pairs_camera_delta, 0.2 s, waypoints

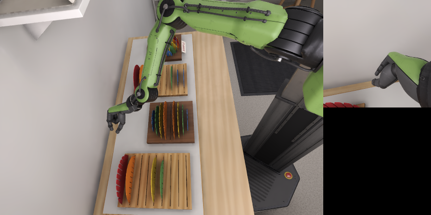R -195 90 807, -21 89 40, -89 -35 30, 5, tips 15 32 125, 16 61 126, 6 43 74, -10 40 66. Base. Camera 843, -15 -52 -84

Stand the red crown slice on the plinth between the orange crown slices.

position x=+0 y=+0 z=+0 rotation rx=+0.1 ry=-0.1 rz=+0.0 grip=-1 thumb thumb_x=+0 thumb_y=+0 thumb_z=+0 index index_x=+0 index_y=+0 index_z=+0 middle middle_x=+0 middle_y=+0 middle_z=+0 ring ring_x=+0 ring_y=+0 ring_z=+0 | base forward=+0 left=+0 turn_left=+6.0
